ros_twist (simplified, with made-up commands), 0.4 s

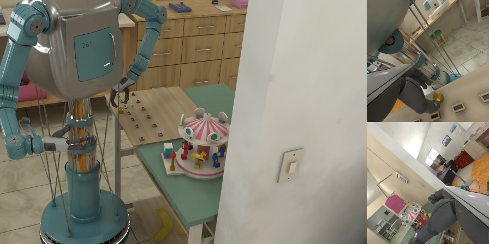R 347 -286 242, 6 100 6, 100 -5 -2, 96, tips 15 -12 123, 21 106 124, 4 106 125. L 41 219 63, 0 0 -100, 26 97 0, 43, tips 15 -18 125, 21 -75 125, 4 -76 125. Base. Camera 1417 -1162 1084, -50 71 -50, 79 61 7

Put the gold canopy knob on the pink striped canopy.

right_twist: {linear: {x: 0.000, y: 0.000, z: 0.000}, angular: {x: 0.00, y: 0.00, z: 0.00}}
right_gripper: {position: 0.096}
right_thumb: {thumb_x: 0.000, thumb_y: 0.000, thumb_z: 0.000}
right_index: {index_x: 0.000, index_y: 0.000, index_z: 0.000}
right_middle: {middle_x: 0.000, middle_y: 0.000, middle_z: 0.000}
left_twist: {linear: {x: 0.003, y: 0.002, z: -0.045}, angular: {x: 0.00, y: 0.00, z: -0.02}}
left_gripper: {position: 0.036}
left_thumb: {thumb_x: 0.001, thumb_y: -0.006, thumb_z: 0.000}
left_index: {index_x: 0.000, index_y: 0.003, index_z: 0.000}
left_middle: {middle_x: 0.000, middle_y: 0.005, middle_z: 0.000}
cmd_vel: {linear: {x: 0.000, y: 0.000}, angular: {z: 0.000}}
